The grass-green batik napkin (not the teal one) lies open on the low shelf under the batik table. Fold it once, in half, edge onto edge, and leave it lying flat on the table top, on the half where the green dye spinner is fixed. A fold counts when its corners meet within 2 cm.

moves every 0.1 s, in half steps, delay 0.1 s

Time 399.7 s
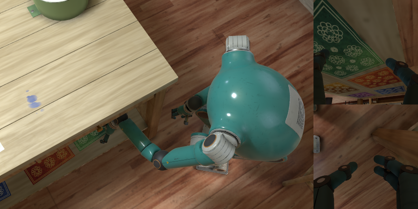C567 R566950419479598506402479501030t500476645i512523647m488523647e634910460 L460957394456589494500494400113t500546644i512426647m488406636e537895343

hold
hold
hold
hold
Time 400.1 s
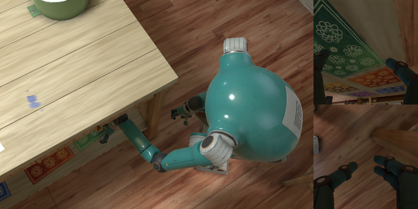C567 R565950419478597507402478501030t500476645i512523647m488523647e638912454 L460957394455589494500494400113t500546644i512426647m488406636e536899342

L500514500
L496528499
L493542498
L491550497
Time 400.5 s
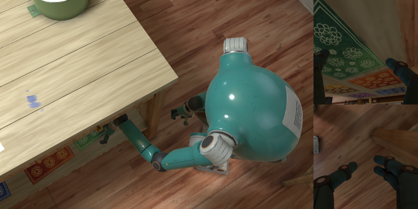C567 R565951419478597507402478501030t500476645i512523647m488523647e638912455 L459960394455589494500494400113t500546644i512426647m488406636e536899343

L491546497
L493532498
L498516501
L500506500
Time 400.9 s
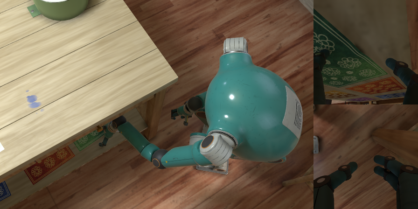C567 R565951419478597507402478501030t500476645i512523647m488523647e638912455 L458969393455589494500494400113t500546644i512426647m488406636e536899346

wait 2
Li500501501
hold
L502506499i500502501
hold
Li500502500
L501504498
